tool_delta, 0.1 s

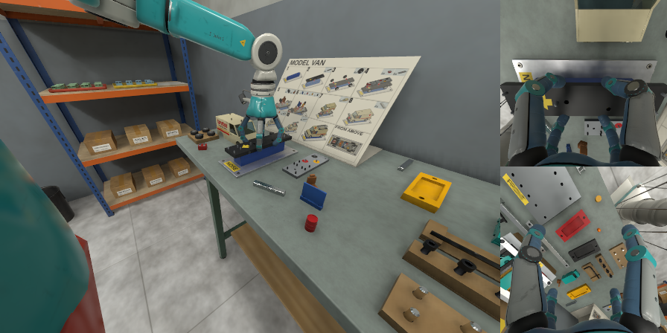R 390 -1 -65, 0 100 0, -75 0 66, 126, tips 0 -73 123, 72 0 123, 0 72 123, -72 0 123. L 31 197 454, 0 100 0, 14 0 99, 68, tips 0 41 123, 42 0 122, 0 -41 122, -41 0 123. Base. Head 42 32. Camera 252, 0 53 85, 100 0 0

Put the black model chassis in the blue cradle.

R500500500r500500500 L500500504500500500485t500464485i452500475m500548474r548500475 B500500500
